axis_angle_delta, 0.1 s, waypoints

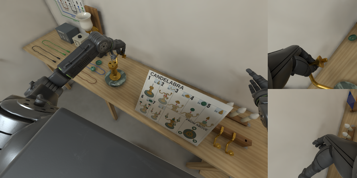R 580 -266 1191, 85 52 -4, 43 -74 -51, 81, tips 13 -10 103, 18 89 104, 3 90 105, -10 90 102, -24 88 86. L 581 333 1074, 24 7 -97, -93 31 -21, 0, tips 14 -38 102, 21 -39 105, 5 -36 102, -8 -36 47, -18 -35 43. Base. Head 26 57. Camera 117 30 1539, 49 23 -84, 43 -90 0

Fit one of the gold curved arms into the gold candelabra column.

right position: 0.0 0.0 0.0; rotation: -0.79 -0.42 0.45 0.6; thumb: 0.0 0.0 0.0; index: 0.0 0.0 0.0; middle: 0.0 0.0 0.0; ring: 0.0 0.0 0.0; little: 0.0 0.0 0.0
left position: 0.8 -3.4 0.0; rotation: -0.04 0.00 1.00 1.2; thumb: 1.1 -1.9 -1.1; index: -0.7 1.8 -1.1; middle: 0.0 0.4 -0.3; ring: 0.0 0.0 0.0; little: 0.1 0.1 0.1
base: 0.3 0.8 1.7
head: -0.7 -0.3
